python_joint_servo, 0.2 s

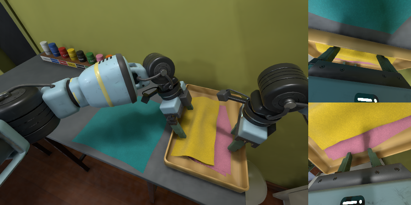R joints 114 61 -82 131 -93 93 -169, 399 -252 27, 0 0 -100, 86 -52 0, 48. L joints 110 6 -80 81 -84 73 -42, 479 -125 22, -20 -46 -86, 92 -40 0, 110. Torso joints 314. Base. Head -3 49. Camera 220 -4 412, 66 -3 -75, -5 -100 0
right.servo_j([1.983, 1.066, -1.425, 2.286, -1.629, 1.626, -2.954])
right.gripper.move(0.048)
left.servo_j([1.918, 0.101, -1.397, 1.413, -1.473, 1.279, -0.736])
left.gripper.move(0.110)
torso.move(0.314)
base.move(0.000, 0.000, 0.000)
head.move(-0.049, 0.851)

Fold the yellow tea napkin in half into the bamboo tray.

right.servo_j([1.993, 1.050, -1.412, 2.233, -1.615, 1.639, -2.923])
right.gripper.move(0.041)
left.servo_j([1.916, 0.098, -1.401, 1.404, -1.471, 1.283, -0.737])
